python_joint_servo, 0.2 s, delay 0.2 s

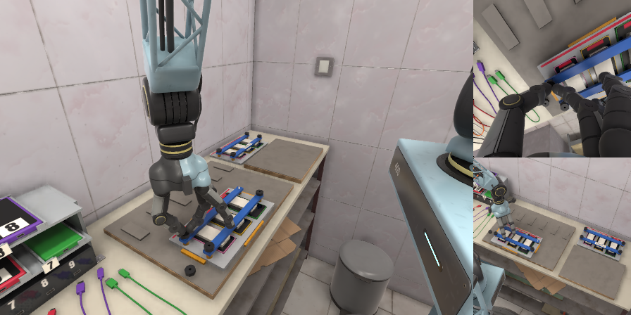R joints -44 43 -44 126 58 34 89, 565 70 78, 0 0 -100, -68 -74 0, 0, tips 0 -13 176, 30 95 176, 0 10 178, -30 94 177. Torso joints 481. Camera 309 418 447, 33 -84 -43, -93 -37 1
arm.servo_j([-0.776, 0.753, -0.767, 2.204, 1.010, 0.597, 1.553])
arm.gripper.move(0.000)
arm.move_thumb(0.000, -0.013, 0.176)
arm.move_index(0.030, 0.095, 0.176)
arm.move_middle(0.000, 0.010, 0.178)
arm.move_ring(-0.030, 0.094, 0.177)
torso.move(0.481)

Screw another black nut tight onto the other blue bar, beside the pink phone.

arm.servo_j([-0.838, 0.803, -0.847, 2.203, 1.090, 0.657, 1.973])
arm.gripper.move(0.010)
arm.move_thumb(0.000, -0.018, 0.176)
arm.move_index(0.030, 0.122, 0.159)
arm.move_middle(0.000, 0.016, 0.178)
arm.move_ring(-0.030, 0.120, 0.161)
